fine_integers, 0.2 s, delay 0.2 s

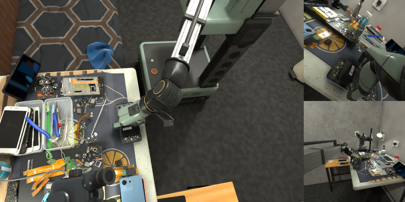R 483 605 10, 0 0 -100, 100 7 0, 35, tips 15 13 113, 16 81 113, 6 44 63, -10 43 56. Camera 540 828 725, -20 -40 -90, -97 17 14
48296,60458,1044,-21386,-22995,3,3507,1529,1268,11250,1578,8150,11299,647,4401,6336,-1023,4261,5649

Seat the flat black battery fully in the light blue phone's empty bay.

48280,60356,-180,-21390,-22995,9,2018,1570,2267,11104,1677,7171,11107,645,4403,6327,-1019,4183,5709
